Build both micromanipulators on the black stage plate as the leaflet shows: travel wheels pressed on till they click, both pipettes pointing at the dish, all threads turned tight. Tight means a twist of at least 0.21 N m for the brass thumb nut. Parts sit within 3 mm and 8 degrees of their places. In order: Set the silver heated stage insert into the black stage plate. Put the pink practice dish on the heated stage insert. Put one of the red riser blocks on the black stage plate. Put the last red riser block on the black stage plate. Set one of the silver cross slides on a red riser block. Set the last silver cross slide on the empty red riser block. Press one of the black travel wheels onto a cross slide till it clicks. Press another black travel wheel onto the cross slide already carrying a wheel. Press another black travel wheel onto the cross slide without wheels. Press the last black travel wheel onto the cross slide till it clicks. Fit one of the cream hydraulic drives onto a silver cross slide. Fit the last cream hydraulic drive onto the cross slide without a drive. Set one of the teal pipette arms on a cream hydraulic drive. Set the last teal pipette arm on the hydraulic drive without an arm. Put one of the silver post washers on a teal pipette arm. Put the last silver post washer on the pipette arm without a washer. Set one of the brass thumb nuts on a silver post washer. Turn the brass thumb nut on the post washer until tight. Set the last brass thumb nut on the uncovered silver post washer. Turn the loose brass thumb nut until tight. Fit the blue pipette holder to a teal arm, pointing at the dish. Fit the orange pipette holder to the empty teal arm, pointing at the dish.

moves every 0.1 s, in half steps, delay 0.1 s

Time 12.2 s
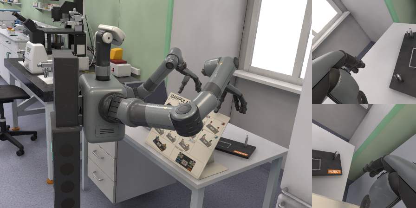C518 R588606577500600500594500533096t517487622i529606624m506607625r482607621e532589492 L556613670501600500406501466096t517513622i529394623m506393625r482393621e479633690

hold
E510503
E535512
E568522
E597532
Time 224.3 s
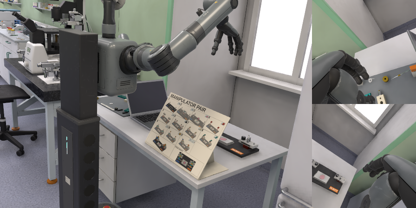C518 R577545587500600500585500552096t517487622i529606623m506607625r482607621e510546518 L469609781499600499451499413034t517479623i526428625m506428625r487460566e375580724

hold
L491512496500498500500
L479528488502498498500
L462556467502504498500
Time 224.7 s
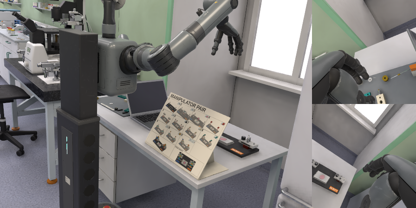C518 R577545587500600500585500552096t517487622i529606623m506607625r482607621e510546518 L467612780500600500451500413034t517479623i526428625m506428625r487460566e373581722

L447582446500510500500
L437598436500514500500
L434602434500516500500
L440604433500518500500
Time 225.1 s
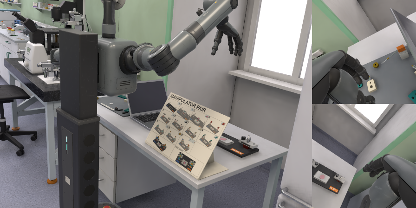C518 R577545587500600500585500552096t517487622i529606623m506607625r482607621e510546518 L454632767500600500443500418034t517479623i526428625m506428625r487460566e359587706

L450604431500516500500
L464602428498512500500
L479594431498510500500
L492574446
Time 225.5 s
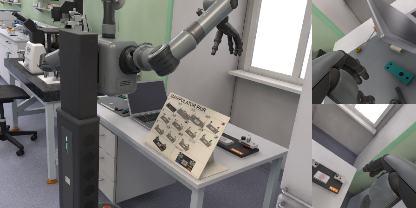C518 R577545587500600500585500552096t517487622i529606623m506607625r482607621e510546518 L446656751500600500435500424034t517479623i526428625m506428625r487460566e352593690

L499552466
L502526483
hold
L500500500
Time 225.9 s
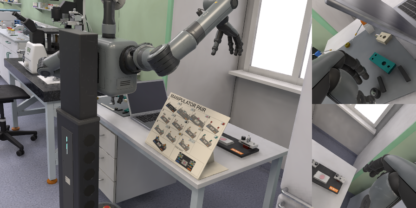C518 R577545587500600500585500552096t517487622i529606623m506607625r482607621e510546518 L446661747500600500435500424034t517479623i526428625m506428625r487460566e353596685

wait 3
L500514500502500500500
L500528500
L502534500
L500534500t500498500i500504500m500503500
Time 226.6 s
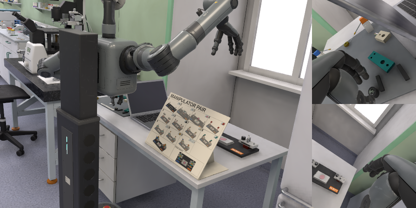C518 R577545587500600500585500552096t517487622i529606623m506607625r482607621e510546518 L446665747500600501435500424034t517479623i526428625m506428625r487460566e354599684

L500528500t500493500i499509500m500508500
L500520500t500489500i499512500m500512500
L500510500t500490501i499506500m500507500
Lt500498501i500505500m500506500
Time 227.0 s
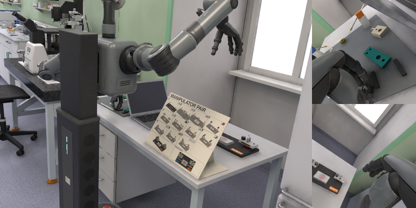C518 R577545587500600500585500552096t517487622i529606623m506607625r482607621e510546518 L446670748500600501435500424017t517471623i525438625m506437625r487460566e355601683

Lt500495498i500506498m500503498
Lt502481492i499513495m500510495r500500498
Lt503471487i499516493m500513493r500500497
Lt503474489i499513495m500511495r500500497
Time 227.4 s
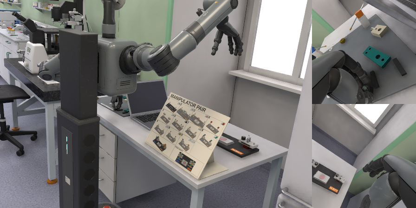C518 R577545587500600500585500552096t517487622i529606623m506607625r482607621e510546518 L446670748500600501435500424013t516469623i525440624m506440624r487459565e355601683

L500496500t504472488i499515494m500513494r500500497
L498480502i499516494r500500497
L497460507r500500497
L489436525500498500500t504474489i499515494m500512494r500500497
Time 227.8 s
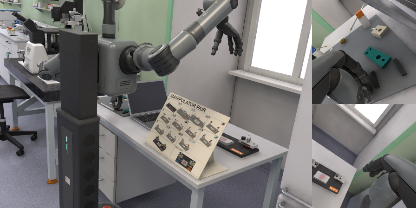C518 R577545587500600500585500552096t517487622i529606623m506607625r482607621e510546518 L446666748500600501435501424012t516468622i525440625m506439624r487459561e354599684

L481418543t504476491m500512495e481442535
L476406560500496500500t504477491i499514495m500511495r500499497e482434541
L478402568500494500500e491438541
L490396568500492500500t503478492i499513495m500510495
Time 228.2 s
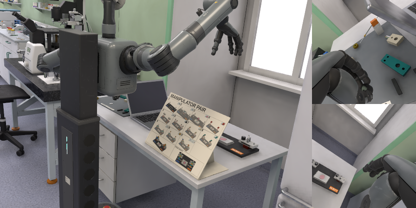C518 R577545587500600500585500552096t517487622i529606623m506607625r482607621e510546518 L441646760501600501437501422013t517468622i525440625m506439624r487459557e350586692

L505394562498490500500t503479492r500499499
L526390552498490500500t503479493
L543390540500490502500m500510496
L555400525500492502500
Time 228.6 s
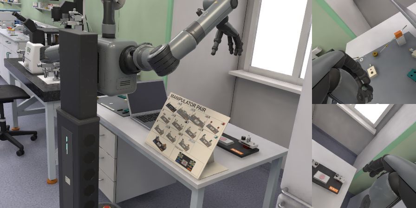C518 R577545587500600500585500552096t517487622i529606623m506607625r482607621e510546518 L444626770501600500442500418013t517469623i525440625m506440624r486458556e354579704

L561414515500494502500e536450564
L553438507
L537460500500498500500
L518480498
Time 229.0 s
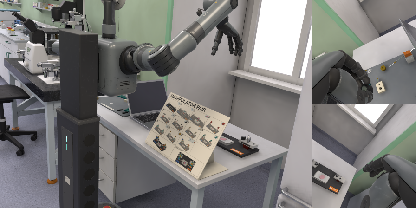C518 R577545587500600500585500552096t517487622i529606623m506607625r482607621e510546518 L457609773499600500446500416013t517469623i525440624m506440624r486458556e361570714

hold
hold
hold
hold
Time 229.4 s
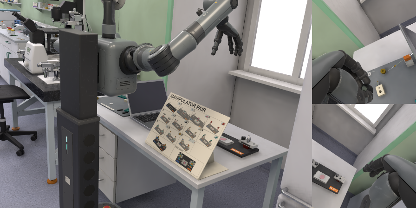C518 R577545587500600500585500552096t517487622i529606623m506607625r482607621e510546518 L457608773500600500446500416013t517469623i525440624m506440624r486458556e361569715

B500500496
B500500488
L500500500 B500500478
R500500498 L502500500 B500500469
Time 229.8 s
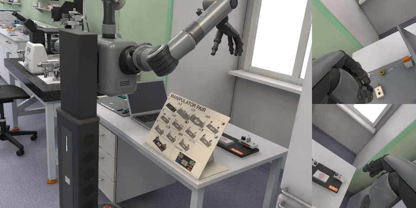C518 R576545582500600500587500549096t517487622i529606623m506607625r482607621e507546516 L464608772500600500442500418013t517469623i525440624m506440624r486458556e364569717

B500500461
R501500496 B500500453
L502498499 B500500447
B500500441
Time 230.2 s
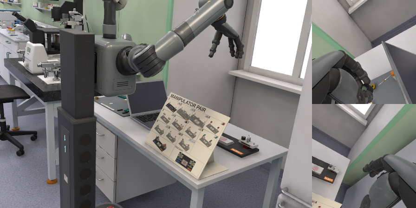C518 R570545561500600500593500536096t517487622i529606623m506607625r482607621e494546508 L487608767500600500431500428013t517469623i525440624m506440624r486458556e379569726

L502500499 B500500435
B500500429
R499500498 B500500425
B500500421
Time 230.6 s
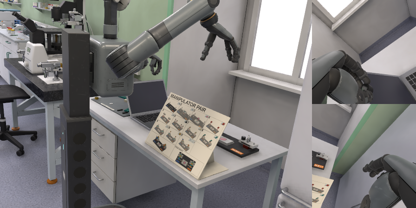C518 R558545538500600500598500518096t517487622i529606623m506607625r482607621e471546499 L515608755500600500419500442013t517469623i525440624m506440624r486458556e404569736

B500500419
B500500417
B500500416
B500500416
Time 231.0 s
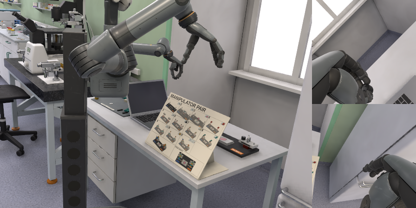C518 R536545511500600501600500493096t517487622i529606623m506607625r482607621e442546495 L548608732500600500407500463013t517469623i525440624m506440624r486458556e436569741

B500500417
B500500420
B500500424
B500500427
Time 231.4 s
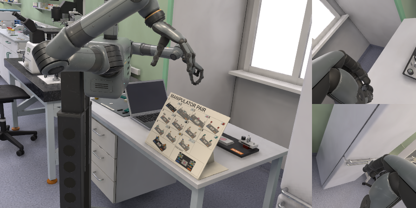C518 R509545491500600501595500470096t517487622i529606623m506607625r482607621e414547497 L573608702500600500401500487013t517469623i525440624m506440624r486458556e467569738

B500500432
B500500437
B500500444
B500500451
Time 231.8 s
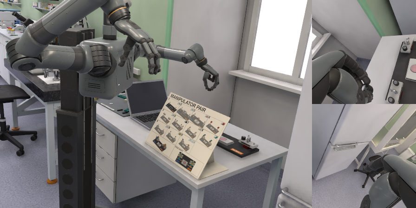C518 R485545479500600500588500452096t517487622i529606623m506607625r482607621e392547504 L588608675500600500400500506013t517469623i525440624m506440624r486458556e490569730

R501500503 B500500459
L499500502 B500500467
B500500475
R502500500 L500500502 B500500483
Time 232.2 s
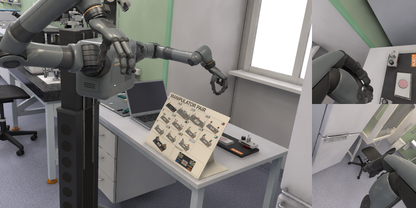C518 R471545476500600500582500443096t517487622i529606623m506607625r482607621e381546510 L594608659500600500401500516013t517469623i525440624m506440624r486458556e502569724

R504500501 L499500504 B500500492
hold
hold
hold
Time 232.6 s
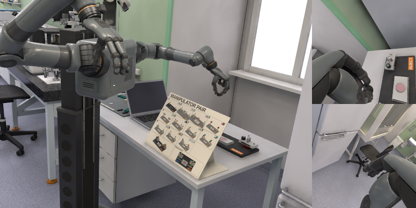C518 R469545475500600500581500442096t517487622i529606623m506607625r482607621e380546510 L594608657500600500402500518013t517469623i525440624m506440624r486458556e503569723

hold
hold
L503480496500496500500
L508462489500490500500
L521474475500486500500
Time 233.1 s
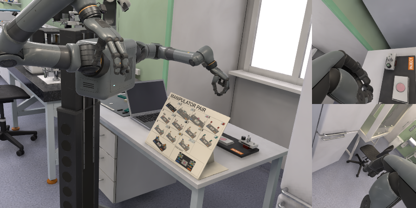C518 R469545475500600500581500442096t517487622i529606623m506607625r482607621e380546510 L595604656500600500401500514013t517469623i525440624m506440624r486458556e505567723

L535498464500484500500
L546510462500484500500
L550522471500480498500e556500470
Re502500498 L549534475500478498500e555564467
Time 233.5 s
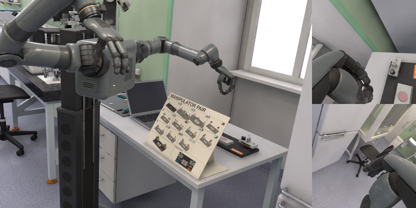C518 R469545475500600500581500442096t517487622i529606623m506607625r482607621e380546510 L602605650500600501400500503013t517469623i525440624m506440624r486458556e517559717

L548544472498478500500
L556552470498474500500
L570568464500466498500
L579582456502460498500
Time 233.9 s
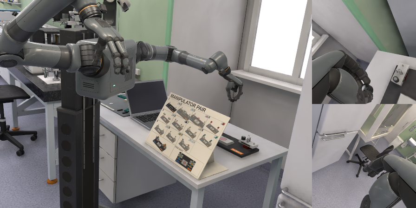C518 R469545476500600500581500442096t517487622i529606623m506607625r482607621e380546510 L616617643499600499402499480013t517469623i525440624m506440624r486458556e530577706

L581590450500458498500
L575592445500460498500
L567592443500462498500
L558594440500470498500i499512496m500508496
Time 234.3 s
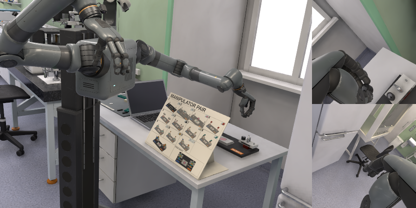C518 R469545475500600500581500442096t517487622i529606623m506607625r482607621e380546510 L633636632499600500412499452013t517469623i525440624m506440624r486458556e542590680

L544594437501480496500
L528584446501488496500e511516406
L514568466
L505544485
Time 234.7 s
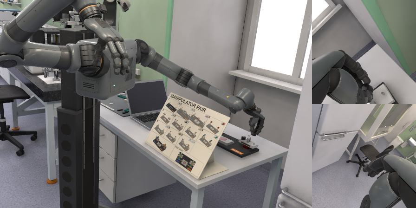C518 R469545475500600500581500442096t517487622i529606623m506607625r482607621e380546510 L640653621500600500418500443013t517469623i525440625m506439624r486458556e545594660

L499524496
hold
hold
L500500500
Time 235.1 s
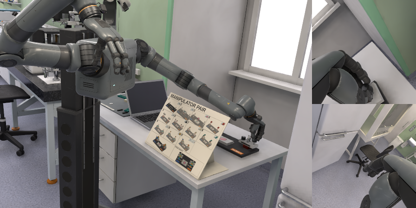C518 R469545475500600500581500442096t517487622i529606623m506607625r482607621e380546510 L640656620500600500418500443013t517469623i525440625m506439624r486458556e545595658

L500502500
L500504498
L499506496
L498508498
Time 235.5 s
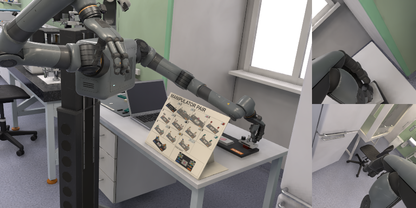C518 R469545475500600500581500442096t517487622i529606623m506607625r482607621e380546510 L640657620500600500418500443013t517469623i525440625m506439624r486458556e545595658

L500508500
L500510500
L500510498
L500510500
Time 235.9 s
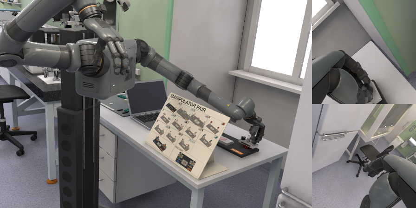C518 R469545475500600500581500442096t517487622i529606623m506607625r482607621e380546510 L640659620500600500418500443013t517469623i525440625m506439624r486458556e545596657

L500506500
hold
hold
L500510500
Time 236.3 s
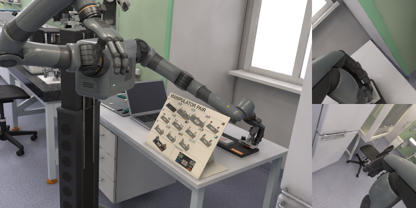C518 R469545475500600500581500442096t517487622i529606623m506607625r482607621e380546510 L640660619500600500418500443013t517469623i525440625m506439624r486458556e545596656

L500518500
L500520502
L498522502t503478492i499513495m500509497
L498522502
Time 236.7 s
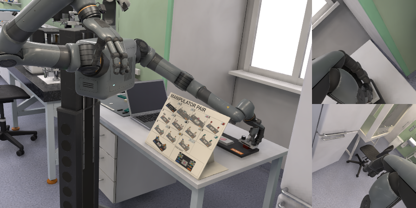C518 R469545475501600500581500442096t517487622i529606623m506607625r482607621e380546510 L640661619501600500418501443013t517469623i525440625m506439623r486458556e544596655

Lt504477491i499514495
hold
Lt504476491m500510497
L500518502
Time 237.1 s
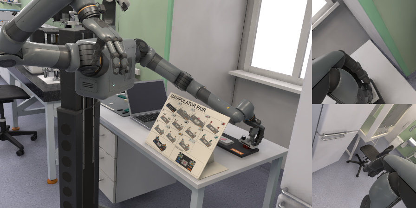C518 R469545475501600500581500442096t517487622i529606623m506607625r482607621e380546510 L640662619501600500418501443012t518468623i525440625m506439624r486458556e544597655

L500510500
L498502500t502481493i499510496m500507497
Lt500493498i500503499m500502499
Lt500501500i500499500m500499500
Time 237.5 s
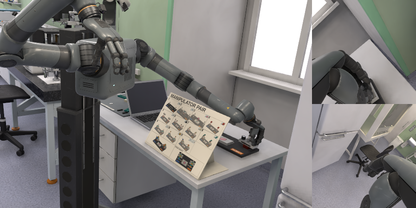C518 R469545475500600500581500442096t517487622i529606623m506607625r482607621e380546510 L640662619501600500418501443012t518469623i525441624m506439623r486458556e544597655

L498502500t500501500i500499500m500499500
Lt500501500i500498500m500498500
Lt500502500i500498500m500498500
Lt500505500i501493500m500495500r500501502
